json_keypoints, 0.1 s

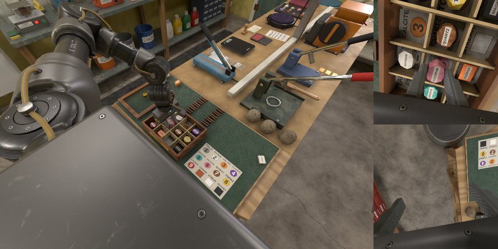R 326 -209 415, 0 0 -100, 0 100 0, 110. L 381 404 69, 11 0 -99, -99 5 -11, 30. Base. Head 42 55. Camera 104 48 686, 42 38 -82, 67 -74 0
{"right": {"points": [326.2, -209.6, 534.8, 326.3, -274.3, 414.6, 326.3, -144.3, 415.0]}, "left": {"points": [368.1, 404.5, 188.0, 356.8, 405.2, 66.0, 406.1, 402.9, 71.5]}, "base": [0.0, 0.0, 0.000], "head": [0.733, 0.965]}

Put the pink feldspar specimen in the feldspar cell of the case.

{"right": {"points": [325.8, -209.3, 535.3, 325.9, -274.0, 415.1, 325.9, -144.0, 415.4]}, "left": {"points": [365.1, 404.8, 182.7, 357.2, 405.4, 60.7, 402.8, 403.2, 66.4]}, "base": [-0.1, 0.0, 0.000]}
